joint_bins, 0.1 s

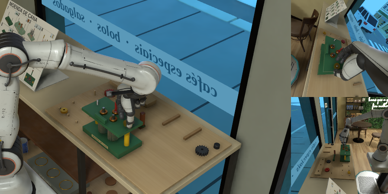R joints 28 3 109 14 86 -130, 506 -83 164, 1 -1 -100, 44 90 0, 36, tips 21 38 176, 34 95 178, 8 95 178, -14 57 93, -30 55 85. Torso joints 506. Base. Camera -379 -1063 1176, 58 58 -57, 73 -68 5

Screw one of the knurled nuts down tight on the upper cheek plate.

124 138 116 111 150 98 67 128 128 128 128 128 128 128 128 128 128 128 128 128 128 128 128 128 128 128
